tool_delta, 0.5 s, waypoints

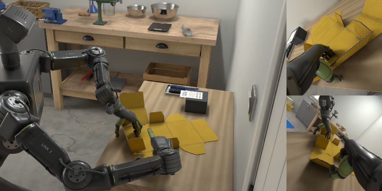R 64 797 1025, -6 87 49, -13 -49 86, 61, tips 14 18 106, 27 143 97, 6 44 74, -10 40 66, -21 39 60. L -49 852 1239, -3 100 -4, -99 -4 -13, 72, tips 15 -2 124, 20 -90 125, 3 -88 124, -13 -84 122, -26 -83 111. Base. Camera 871, 1 47 88, 100 -3 0

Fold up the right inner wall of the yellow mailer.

R503536501520502500501t501500500i501501500m500500500r500500499l501500500 L500503513495500501498t501499500i501502500m501500501r500500500l499497499 B500501501
